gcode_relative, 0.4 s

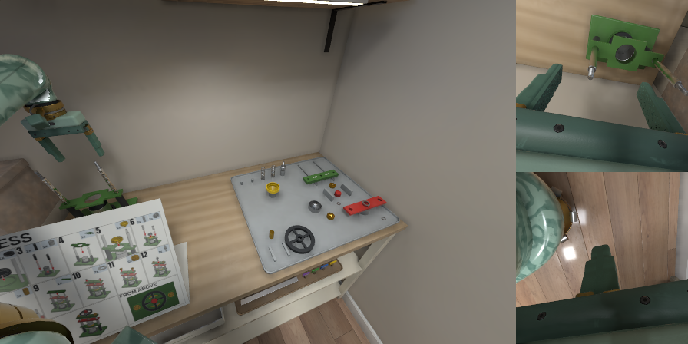R 151 -289 466, 19 -5 -98, 66 -73 17, 0. L 378 694 1131, 0 1 -100, -62 78 0, 92. Base. Head 20 38. Camera 137 30 1417, 74 27 -62, 34 -94 0

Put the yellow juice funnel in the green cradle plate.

T2 G91 G1 X0.4 Y-0.2 Z0.0
M100 (base) 44.1 -45.0 -4.0
